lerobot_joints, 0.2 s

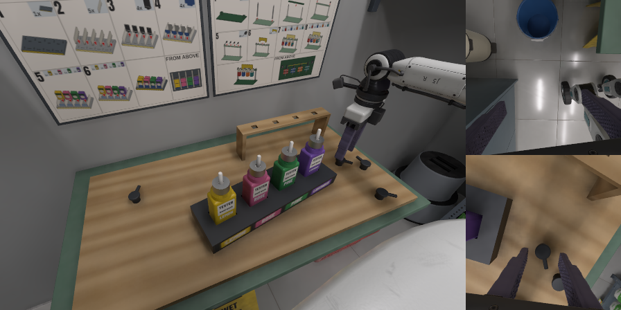R joints 115 86 -121 80 -88 84 -16, 384 -604 74, 0 0 -100, 16 -99 0, 52. L joints 126 102 -122 143 -92 97 -137, 250 360 98, 0 0 -100, 0 -100 0, 128. Torso joints 391. Base. Head -32 42. Camera 141 -44 507, 63 -40 -67, -53 -85 0
{"right_j1.pos": 114.6, "right_j2.pos": 86.0, "right_j3.pos": -120.7, "right_j4.pos": 80.1, "right_j5.pos": -87.5, "right_j6.pos": 84.2, "right_j7.pos": -15.9, "right_grip.pos": 41, "left_j1.pos": 125.9, "left_j2.pos": 101.8, "left_j3.pos": -122.2, "left_j4.pos": 142.9, "left_j5.pos": -91.7, "left_j6.pos": 97.4, "left_j7.pos": -137.0, "left_grip.pos": 100, "t1.pos": 390.5, "forward.pos": 0.0, "left.pos": 0.0, "turn_left.pos": 0.0, "pan.pos": -32.0, "tilt.pos": 41.8}

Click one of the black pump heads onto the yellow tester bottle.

{"right_j1.pos": 113.0, "right_j2.pos": 85.6, "right_j3.pos": -121.4, "right_j4.pos": 79.9, "right_j5.pos": -87.0, "right_j6.pos": 81.9, "right_j7.pos": -15.7, "right_grip.pos": 41, "left_j1.pos": 125.9, "left_j2.pos": 101.7, "left_j3.pos": -122.2, "left_j4.pos": 142.9, "left_j5.pos": -91.6, "left_j6.pos": 97.3, "left_j7.pos": -137.0, "left_grip.pos": 100, "t1.pos": 390.5, "forward.pos": -0.2, "left.pos": 0.0, "turn_left.pos": 0.0, "pan.pos": -32.0, "tilt.pos": 41.8}
